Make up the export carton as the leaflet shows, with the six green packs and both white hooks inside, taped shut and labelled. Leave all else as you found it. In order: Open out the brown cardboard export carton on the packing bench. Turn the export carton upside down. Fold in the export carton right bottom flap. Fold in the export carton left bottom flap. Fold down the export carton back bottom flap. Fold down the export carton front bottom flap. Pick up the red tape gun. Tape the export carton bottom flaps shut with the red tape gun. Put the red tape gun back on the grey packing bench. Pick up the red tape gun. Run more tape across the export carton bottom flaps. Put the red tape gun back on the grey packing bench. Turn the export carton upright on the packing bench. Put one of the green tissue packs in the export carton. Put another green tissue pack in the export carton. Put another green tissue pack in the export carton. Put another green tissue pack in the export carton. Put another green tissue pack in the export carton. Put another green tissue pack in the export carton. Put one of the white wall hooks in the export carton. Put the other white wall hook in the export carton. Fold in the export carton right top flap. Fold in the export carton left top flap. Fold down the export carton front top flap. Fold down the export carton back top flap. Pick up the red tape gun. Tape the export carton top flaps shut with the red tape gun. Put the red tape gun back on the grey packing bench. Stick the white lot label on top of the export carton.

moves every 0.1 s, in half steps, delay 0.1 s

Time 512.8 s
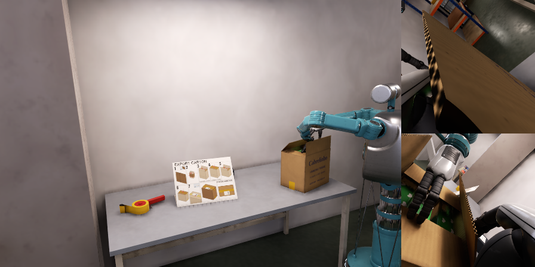C513 R716640759469595492408468477096t516488623i520610622m506606625e823593765 L692651725490598515416500445096t516537606i522370607m504370608e666577642

R511546480i504494502 L498452499
R506528487i504494502 L500428497t500499500i499500499m500499499
R503518493i504495501 L501416496t499501499m499499499
Ri504495501 L505414491503500503500t498501499
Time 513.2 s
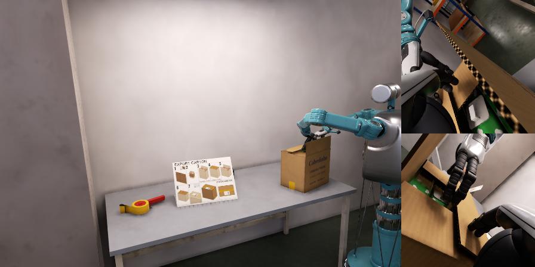C513 R718649755468595492408467476096t516488623i523606624m506608625e824595766 L692642724491598515416500445096t517535608i522370607m505370609e667572639

Rm501497501 L515424479508500506500
Ri502495502 L523436462514500509500t499501499
Ri500493502 L533454444518500512500
Ri499492502 L540474435520500514500
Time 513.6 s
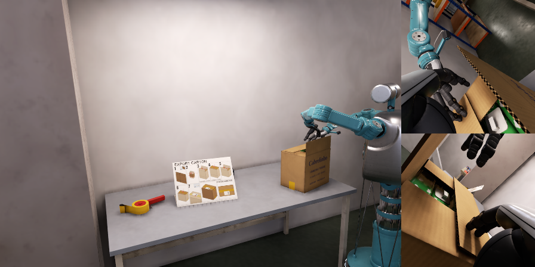C513 R718649755469595492409467476096t516488623i526605624m506608625e824596766 L694625720486597521416500445096t515536607i521370607m504370608e668566630

Ri499491502m502497500 L543496434517500511500
Ri499489503 L538516443511502506500
Ri499488503m501497500 L522536469
L503548497497500497500
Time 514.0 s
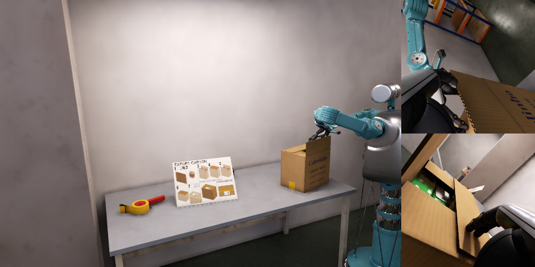C513 R718649754469595492409468476096t516488623i524602625m507606625e824596766 L703623707479592532416500445096t515536606i521370607m504370608e669567614

Ri500491502m499501500 L484552526491500495500
L470546550493500496500
L461544561497500497500
Ri499492501 L458546564
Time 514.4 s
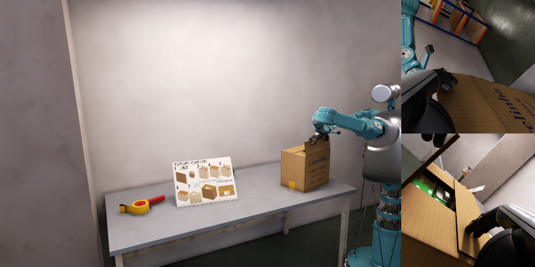C513 R718649754469595492408468476096t516488623i524600626m507605625e824596766 L701633711481594529416500446096t515536606i521370607m507368607e668568620

L460556558
Ri499492502 L469562547m495504503
Ri500490502 L480554530499496502500m495505503
L486540517m495505504
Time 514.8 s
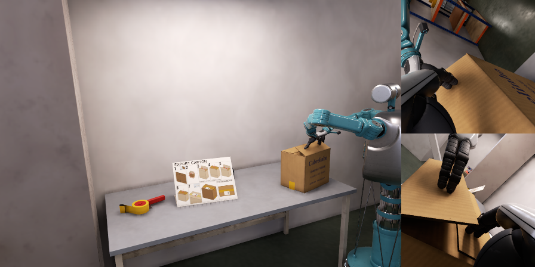C513 R718649754469595492409468475096t516488623i523600626m507606625e824596766 L694644721482594529416501446096t516537606i521370607m506367606e666573632

Ri500492501 L491524508t498499501i500500501
Ri500492502 Lm499503502
Ri499491502 Li500502502
Ri499491502
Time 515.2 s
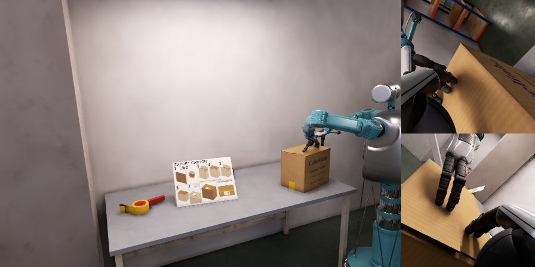C513 R718649754469595492409468475096t516488623i524599626m507606625e824596766 L692649723482594529416501445096t516537606i521368606m501371609e666575635

Ri499493501 Li500503502m501501500
Ri500494501 Lt499499501m502500500
Li500503502m502500499
Lm502499499
R502504504 L499502502i500504502
R502498510 L500496497m501498499
R502486517 L503484493
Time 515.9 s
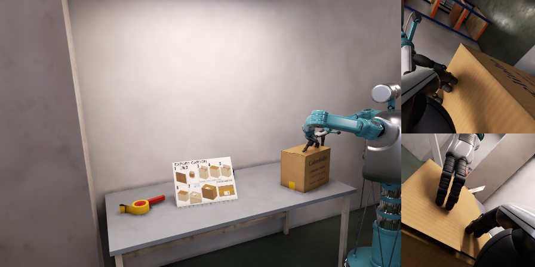C513 R718649754469595492409468475096t516488623i524599626m507606625e824596766 L693648723482594529416501445096t515536606i521369606m504371609e666575634

R504468527i499494501 L507470482m500499500
R508454532i499496501 L507458472i500502502
R516446534 L502450463t501500500
R523442535i499498500 L494446454t501500500i500498499
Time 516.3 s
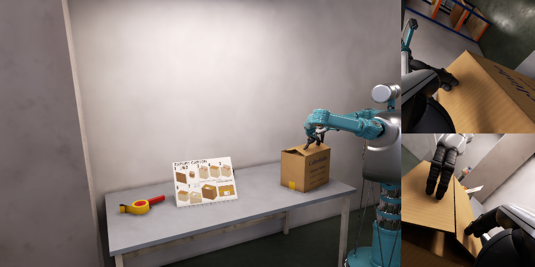C513 R719643759470595492408469475096t516488623i523596627m507606625e826594766 L694642720482594529416500445096t514536607i521372608m504369608e666572630

R532438534e530470504 L485444446
R537436530500502500500i500506499 L480446442
R542438524501504498500i501509498 L481448444498496499500
R547444518500508497500i501509498 L485450452498490496500
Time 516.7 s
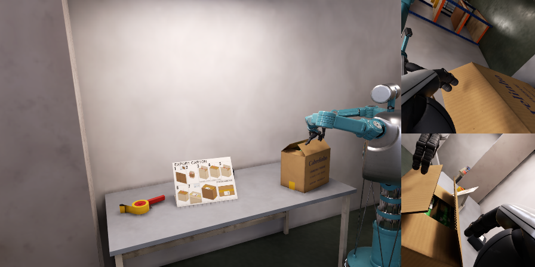C513 R726630766470595492408469476096t516488623i523596627m507606625e832588767 L691631709481594529416500445096t515536606i521371607m504369608e667574615

R555452509498514496500i501505498 L492454468497482495500
R561458501498520496500 L500458482498474493500
R566462495498524493500e569444484 L503460490498470490500
R567464490498524493500 L505460494499468489500
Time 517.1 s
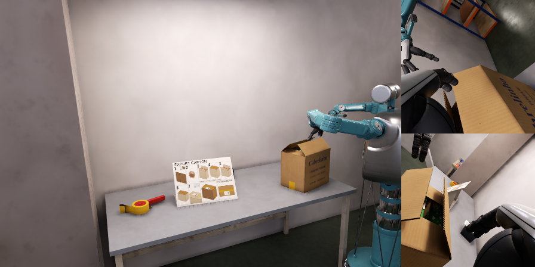C513 R737619768471596495405471485096t516488623i523602625m507606625e844580766 L689621701482595526424503435096t515536606i521371607m504370608e669577605

R566462489498526493500 L505462494499466489500
R567464490498526493500 L505462494498466490500
R567464490499526492500 L507462495496466489500
R569464489499526492500 L507462495499466489500
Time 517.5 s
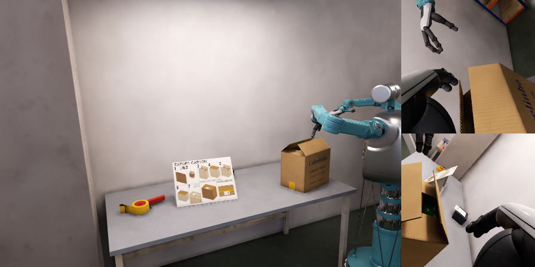C513 R752611766475597499403475504096t516488623i524602626m507606625e859570762 L690612700484596521443508418096t515536606i521371607m504370608e670576602

R566462489498526493500 L505462494499466489500
R566462489498526493500e554482469 L505462494499466489500
R567464490496526492500e549484468 L507462495498466490500
R567464490496526492500 L507462495498468490500
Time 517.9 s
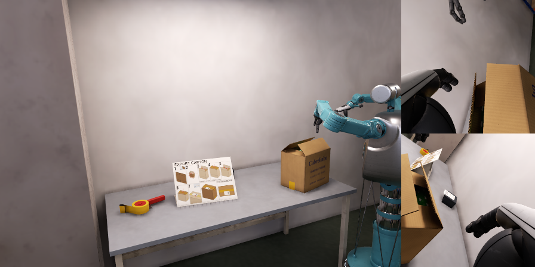C513 R767603764480598503405480523096t516488623i524602626m507606625e872566755 L692604698487598516466510406096t515536606i521371607m504370608e672573600

R567464490499526492500 L505462494497468487500
R567464490499526492500 L505460494499466489500
R566464489498526493500 L505462494498466490500
R566464489498526493500 L505462494498468490500
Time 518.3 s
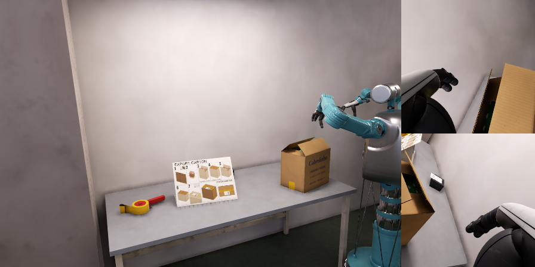C513 R782595762486599505410485542096t516488623i524602626m507606625e882565749 L693595697492599512491511401096t515536606i521371607m504370608e674567600

R562466491498524493500e525510485 L504464495498468490500
R555470493498520493500e519512490 L504468495499472492500
R541478494498516493500e508508496 L504478498499480494500
R524486496499510494500e503504500 L501488498499488494500
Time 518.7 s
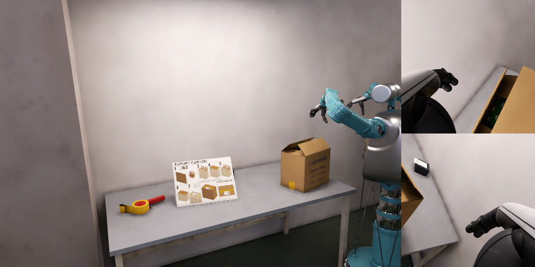C513 R795588761491599505419489558096t516488623i524602626m507606625e888568745 L694588695497600509515509402096t515536606i521371607m504370608e677560600

R508494499 L500494500
L500498500
R500500500500500500500
hold
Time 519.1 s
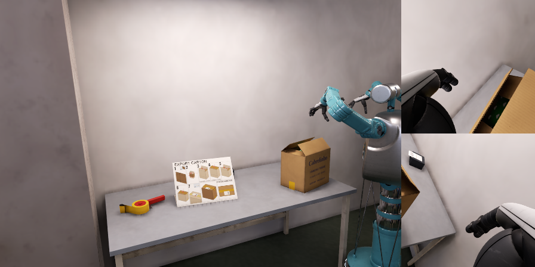C513 R799586760493600505422491561096t516488623i524602626m507606625e889568745 L695586695499600509521509403096t515536606i521371607m504370608e678559600

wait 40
B500502500
B501505500
B502508500
B503511500
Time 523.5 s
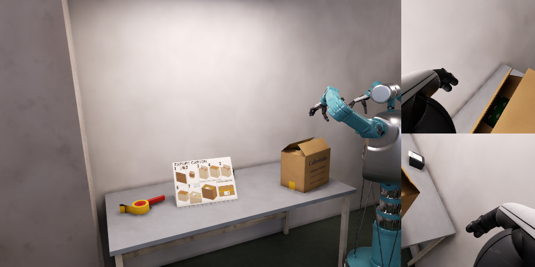C513 R798586760493600505422491561096t516488623i524602625m507606625e888568744 L694586695498600509521509403096t515536606i521371607m504370608e677559600

B503515500
B504518500
B504521500
B505524500
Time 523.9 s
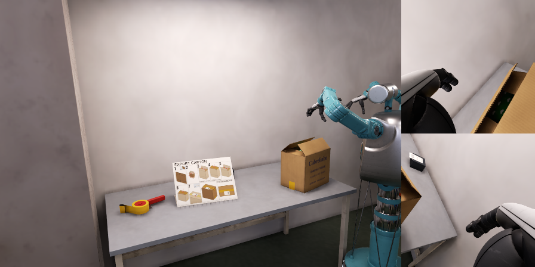C513 R792586758493600505422491561096t516488623i524602625m507606625e882568742 L688586693498600509521509403096t515536606i521371607m504370608e671559598

B506527500
B507531500
B508534500
B508537500
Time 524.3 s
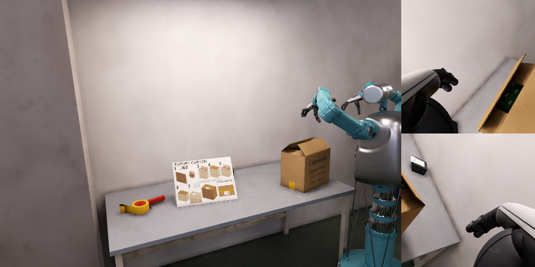C513 R780586754493600505422491561096t516488623i524602625m507606625e870568738 L677586689498600509521509403096t515536606i521371607m504370608e659559594

B508539500
B509542501
B510545501
B511548500
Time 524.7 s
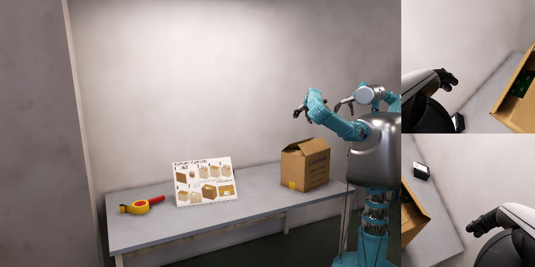C513 R763586747493600505421491561096t516488623i524603625m507606625e853568732 L660586682498600509521509403096t515536606i521371607m504370608e642559587

B511550500
B511552500
B512554500
B512557500
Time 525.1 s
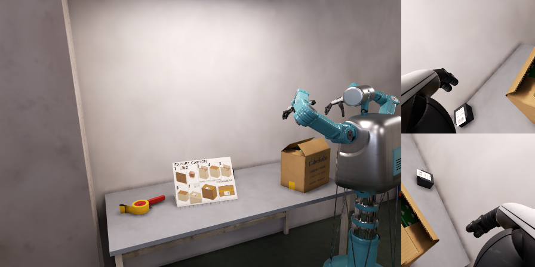C513 R742586740493600505421491561096t516488623i524603625m507606625e832568724 L638586675499600509521509403096t515536606i521371607m504370608e621559580

B513559501
B513561501
B514563500
B514564500
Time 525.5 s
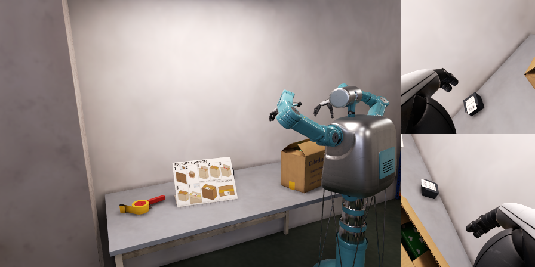C513 R716586730493600505421491561096t516488623i524603625m507606625e806568715 L613586665499600509521509403096t515536606i521371607m504370608e596559570

B514565500
B515567500
B515569500
B515570501
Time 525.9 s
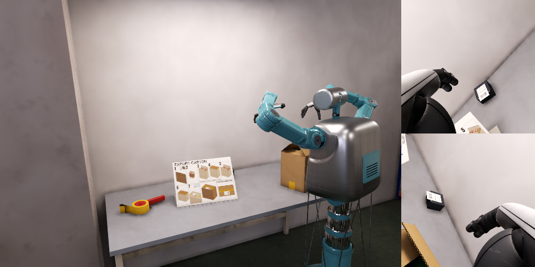C513 R688586720493600505421491561096t516488623i524603625m507606625e778568705 L585586655498600509521509403096t515536606i521371607m504370608e567559560

B515570501
B516571500
B516572500
B516572500
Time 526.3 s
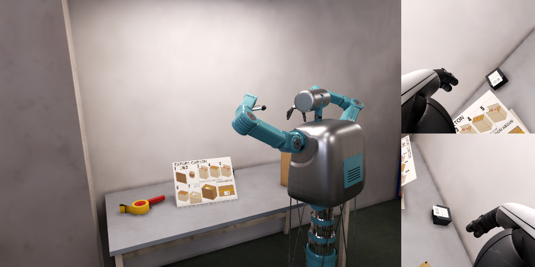C513 R657586709493600505421491561096t516488623i524603625m507606625e747568694 L554586644498600509521509403096t515536606i521371607m504370608e537559549

B516572501
B516573501
B515573500
B515573500
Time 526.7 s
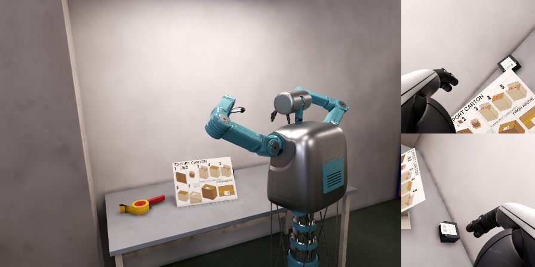C513 R626586698493600505421491561096t516488623i524603625m507606625e716568683 L523586632498600509521509403096t515536606i521371607m504370608e506559537

B516572500
B516572501
B516571501
B515570500
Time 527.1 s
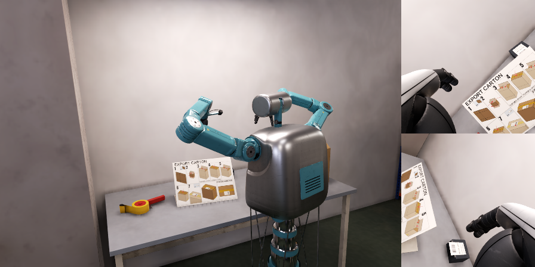C513 R595586686493600505421491561096t516488623i524603625m507606625e685568671 L491586620498600509521509403096t515536606i521371607m504370608e475559525

B515569500
B515568500
L500500500 B515567500
B514566500
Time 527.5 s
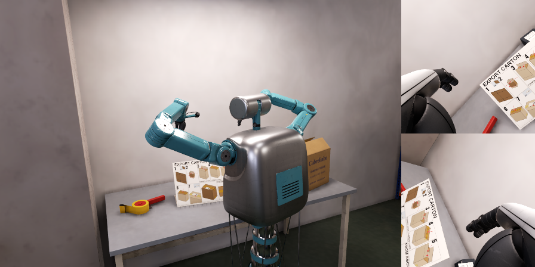C513 R565586675493600505421491561096t516488623i524604625m507606625e655568660 L461586609498600509521509403096t515536606i521371607m504370608e445559514

B514565501
B514563501
B513561500
B513559500
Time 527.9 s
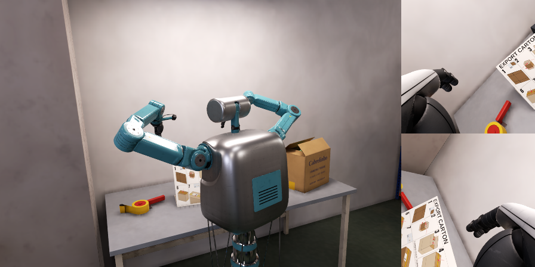C513 R536586665493600505421491561096t516488623i524604625m507606625e627568650 L433586599498600509522509403096t515536606i521371607m504370608e417559504

B513557500
B512555500
B511552501
B511550501
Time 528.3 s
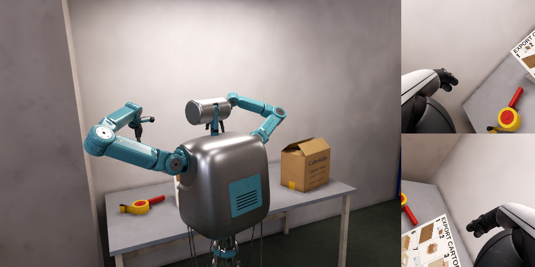C513 R512586656493600505421491561096t516488623i524604625m507606625e602568641 L408586590499600509522509403096t515536606i521371607m504370608e392559495

B510547500
B510545500
B509542500
B509540500
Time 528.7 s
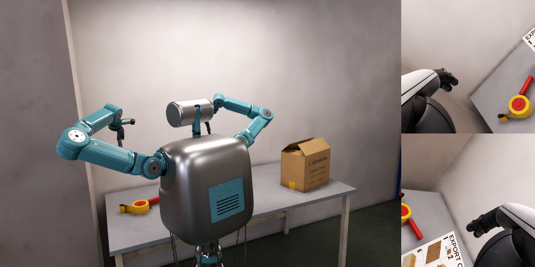C513 R491586648493600505421491560096t516488623i524604625m507606625e581568634 L388586582499600509522509403096t515536606i521371607m504370608e372559487

B508537500
B507534500
B507530500
B506527500
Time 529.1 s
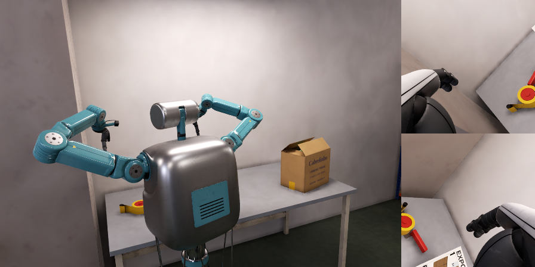C513 R475586642493600505421491560096t516488623i524604625m507606625e565568627 L372586576499600509522509403096t515536606i521371607m504370608e356559481

R502500501 B505524500
B505521501
B504518501
B503515500
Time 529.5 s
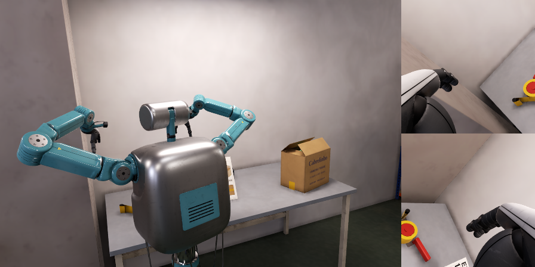C513 R464586638493600505421491560096t516488623i524604625m507606625e555568624 L361586572499600509522509403096t515536606i521371607m504370608e345559477

B502512500
B502508500
B501504500
hold
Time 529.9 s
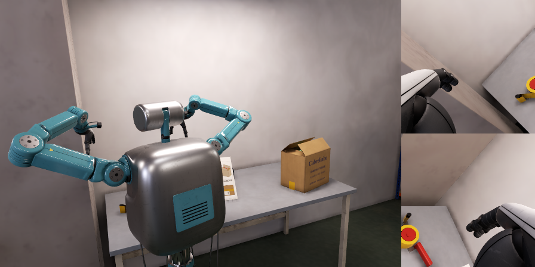C513 R459586636493600505421491560096t516488623i524604625m507606625e549568622 L356586569499600509522509403096t515536606i521371607m504370608e340559475

hold
hold
hold
hold
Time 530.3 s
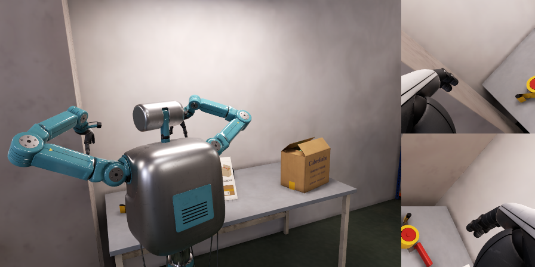C513 R459586636493600505421491560096t516488623i524604625m507606625e549568622 L356586570498600509522509403096t515536606i521371607m504370608e340559474

hold
hold
hold
R493512505t499511501i500495500m500494500
R483528512500502500500t499517501i500489500m500488500
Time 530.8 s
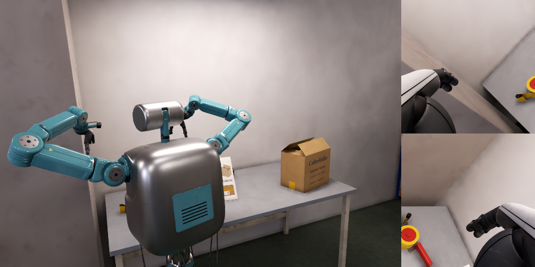C513 R459586636493600505421491560096t516489623i524604625m507606625e549568622 L356586570498600509522509403096t515536606i521371607m504370608e340559474

R471550520497506500500t500516501i500490500m500488500
R460566529497508500500t500514500i500494498m500488500
R453578534497508500500t500507500i500493499m500488500
R451584534497508500500t500506500i500488500m500488500
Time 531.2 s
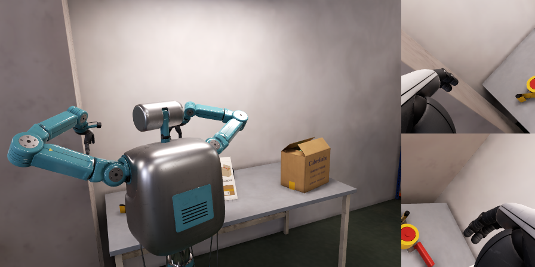C513 R452598641494600504423493564067t515509624i523591625m506590625e546569625 L356586570498600509522509403096t515536606i521371607m504370608e340559474

R449586536497508500500t500504500i500498500m500499500e458500528
R449586536499508502500t501514499i500496500m500497499
R449584536499510502500t500502500i500496500m500497500
R449586536499510502500t500505500i500494500m500494500
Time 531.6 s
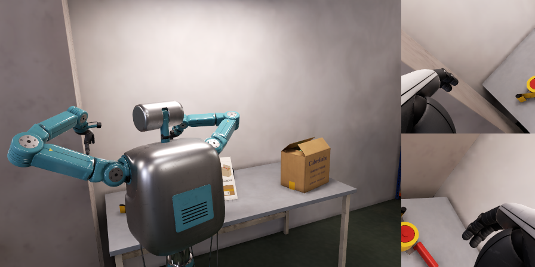C513 R441616648494600502427494569049t516518624i523583625m506583625e537570631 L356586570498600509522509403096t515536606i521371607m504370608e340559474

R448586537497508503500t499495500i500498500m500499500
R448586537496508502500i500499500m500499500e434516529
R448586537497510500500e433520527
R448584537499510502500e434532526
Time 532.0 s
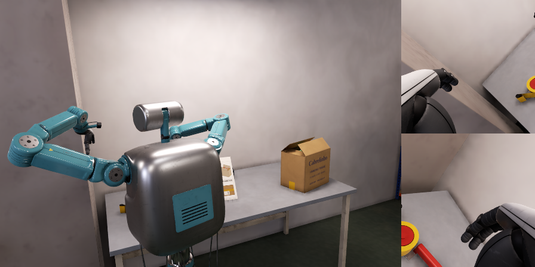C513 R430635656494600499432496573049t515515624i523580625m506579625e524573638 L356586570498600509522509403096t515536606i521371607m504370608e340559474

R448586537499508502500e431540523
R448586537499508502500e431542518
R448586537499510502500e429544513
R448584537499510502500
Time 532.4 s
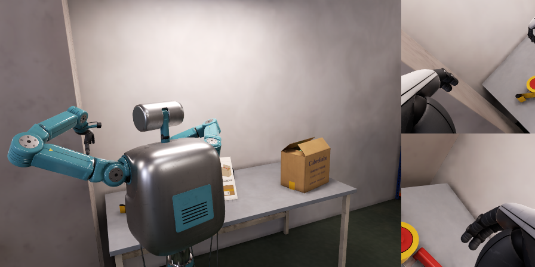C513 R418654663494600498437498578050t515514624i523579625m506579625e508581642 L356586570498600509522509403096t515536606i521371607m504370608e340559475

R449584536499510502500
R449586536499510502500
R451580537499508502500
R456572534499508502500e434552489
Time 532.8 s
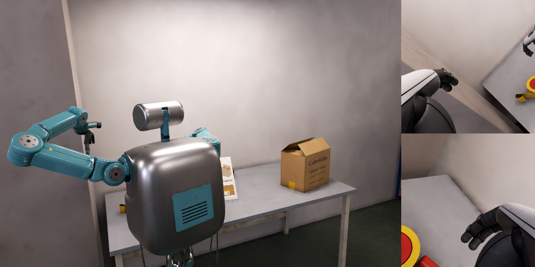C513 R407672671494600496442500582050t515514624i523579625m506579625e493592643 L356586570498600509522509403096t515536606i521371607m504370608e340558474

R465554526499506502500e448538488
R477536518
R489516509502502501500
hold
